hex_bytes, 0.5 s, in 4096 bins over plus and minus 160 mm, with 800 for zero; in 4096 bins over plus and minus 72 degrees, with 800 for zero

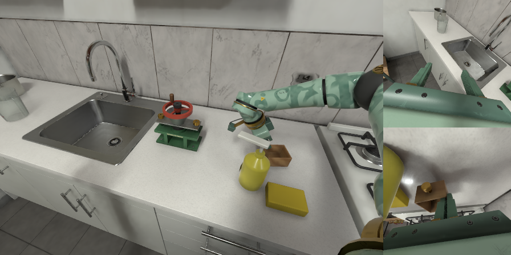R 286 444 460, 54 84 -1, 2 0 100, 3. L -478 230 209, -46 50 73, 84 -1 54, 72. Base. Head -28 38. Camera 1400, 0 62 79, 100 0 0

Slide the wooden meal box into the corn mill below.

87E93859679C7F4780FFF800800800800800800596800800800800800
